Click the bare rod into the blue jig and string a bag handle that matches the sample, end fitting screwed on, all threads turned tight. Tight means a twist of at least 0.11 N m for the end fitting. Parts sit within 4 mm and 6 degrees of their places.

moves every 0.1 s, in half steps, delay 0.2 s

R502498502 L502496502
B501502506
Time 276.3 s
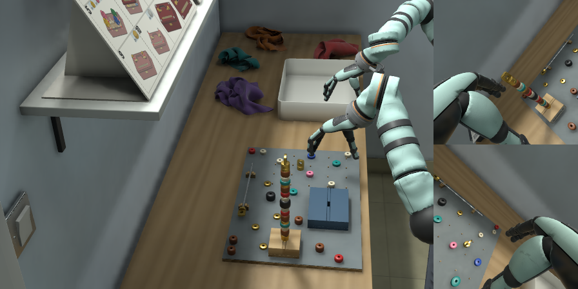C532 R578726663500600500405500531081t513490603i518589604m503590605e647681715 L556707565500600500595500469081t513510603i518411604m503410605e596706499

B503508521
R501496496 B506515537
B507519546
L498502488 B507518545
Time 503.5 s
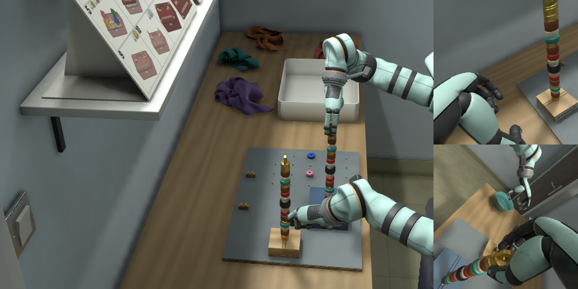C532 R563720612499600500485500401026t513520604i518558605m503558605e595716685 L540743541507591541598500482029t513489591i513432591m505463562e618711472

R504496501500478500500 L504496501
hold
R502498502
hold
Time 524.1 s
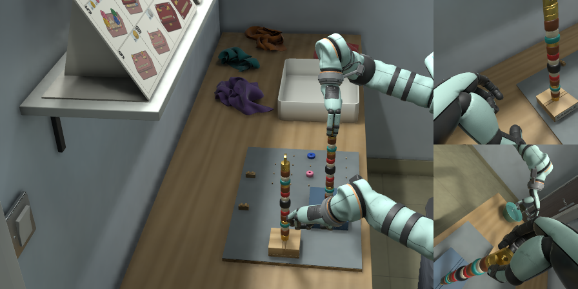C532 R563720611499600500497500400025t513521605i518558605m503558605e594716685 L540743541508591542598500482029t513489591i513432591m505463562e618711472

hold
hold
Rt500503500i500499500m501498500
R502498502t500505500i500496500m501496500
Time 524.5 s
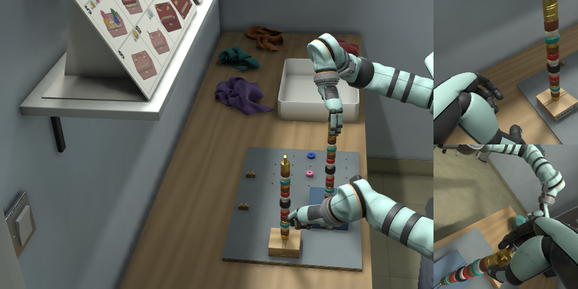C532 R563719611499600500506500400025t513521605i518558605m503558605e594716684 L541743541507591542598500482029t513489591i513432591m505463562e618711472

hold
Rt499500500m500497500
Rt500503499i500501500m500501500
Rt500508497i500498499m500499499
Rt501513496i500495498m500498498
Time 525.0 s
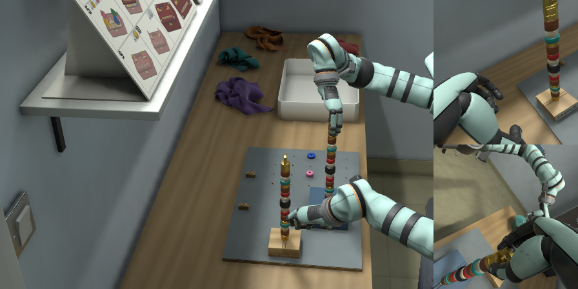C532 R563720611499600500506500400019t513524604i518555605m504555605e594716684 L540743541508591542598500482029t513489591i513432591m505463562e618711472

Rt501513496i500494498m500497499
R502496500500502500500m500497499
R502496500500516500500
R504498499500534500500
R504498499500556500500i499495499m500497499
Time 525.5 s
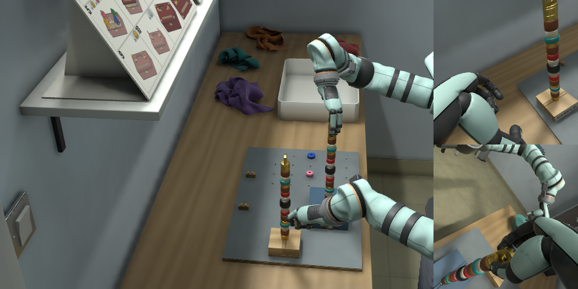C532 R563720612499600500503500400016t513526604i518554604m504554604e594716684 L540743541508591542598500482029t513489591i513432591m505463562e618711472

R502496500500572500500
R502496500498578500500
R502496498498580500500
R500498500498580500500e517458505
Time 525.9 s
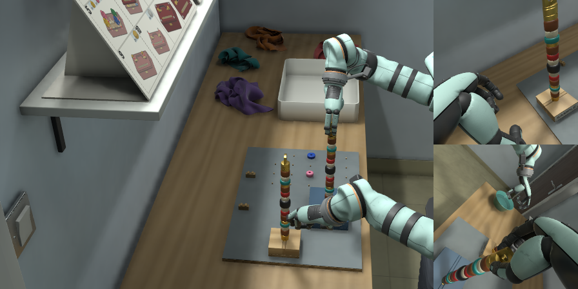C532 R563720611500600500452500412016t513526604i518553604m503554604e599710691 L541743541508591542598500482029t513489591i513432591m505463562e618711472

R500498500500578500500
R500498500500578500500
R500496500498580500500
R500496500498580500500
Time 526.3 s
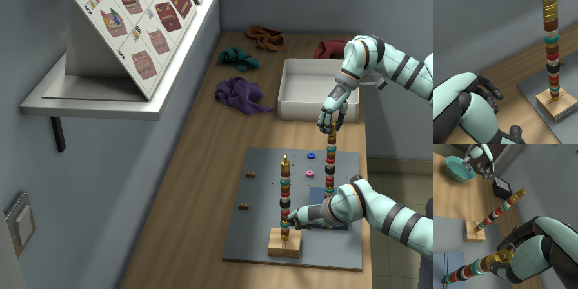C532 R563720611500600501415500448016t513526604i518553604m503554604e602702691 L541743541508591542598500482029t513489591i513432591m505463562e618711472

R500498502500580500500
R500498502500580500500
R500496502500580500500
R500496502500580500500
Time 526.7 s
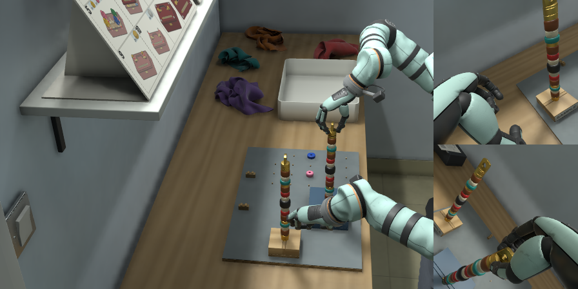C532 R562720611500600500401500514016t513526604i518553604m503554604e608683680 L541743541508591542598500482029t513489591i513432591m505463562e618711472

R501498504500576502500
R501496504500564502500
R501496504500548502500e506482448
R501498504500526500500
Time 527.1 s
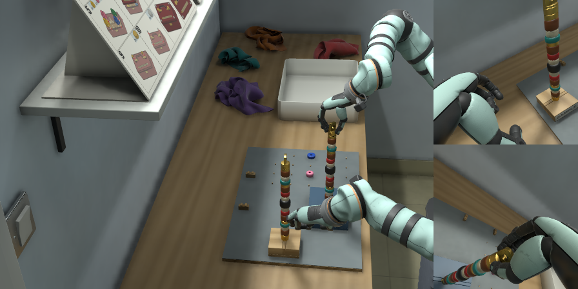C532 R562720611500600500423500564016t513526604i518553604m503554604e614671664 L541743541508591542598500482029t513489591i513432591m505463562e618711472

R503496504500508500500
hold
hold
R502498502500490500500t501509498i500496499
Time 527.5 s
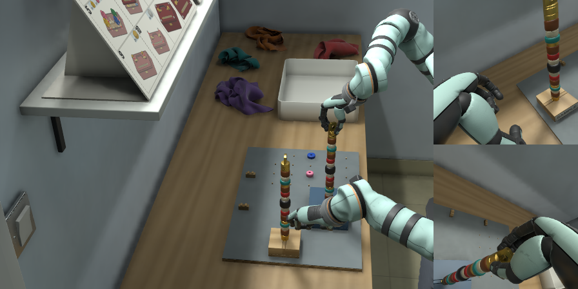C532 R562719611499600500432500573016t513526604i518553604m503554604e614670660 L540743541508591542598500482029t513489591i513432591m505463562e618711472

R502498502500474500500t500503500i500499500m500499500
R502498502500440500500t500499500i500501500m500501500
R502498502500406500500t500499500i500501500m500502500
R505498503500392500500t499498500i500502500m500502500
